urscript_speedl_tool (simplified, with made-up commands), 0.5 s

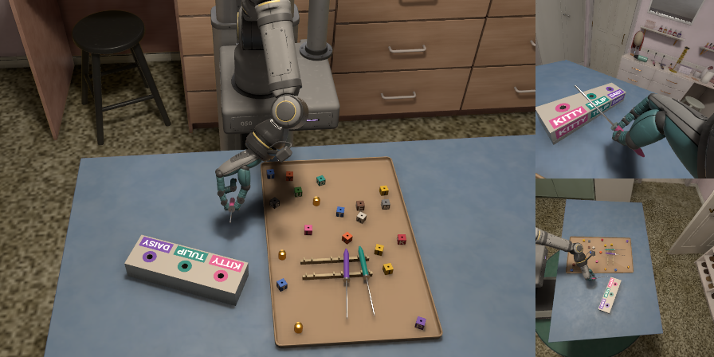R -69 924 835, -4 87 -48, -100 -4 2, 0, tips 13 30 104, 13 48 106, 6 38 53. Base. Camera 1852, 0 71 70, 100 0 0

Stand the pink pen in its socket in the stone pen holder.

speedl(in_tool([0.098, 0.009, 0.013, -0.05, 0.72, 0.07]), a=5)
rq_move(255)
set_thumb([0.000, 0.000, 0.000])
set_index([0.000, 0.000, 0.000])
set_middle([0.000, 0.000, 0.000])
set_base([0.000, 0.000, 0.000])
